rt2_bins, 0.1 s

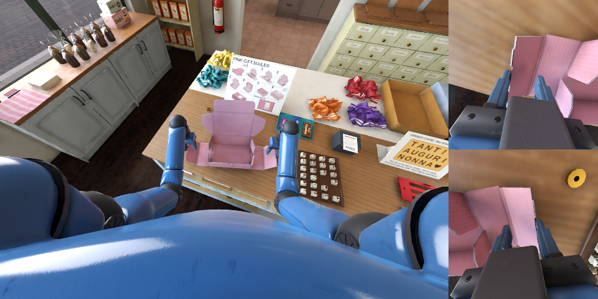R 517 -244 65, 0 7 -100, 0 -100 -7, 45. L 516 230 66, 0 -7 -100, 0 -100 7, 45. Base. Camera 95 5 827, 48 3 -88, 7 -100 0

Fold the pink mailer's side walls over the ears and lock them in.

0 128 120 128 128 128 128 135 128 135 128 128 128 128 135 128 128 128
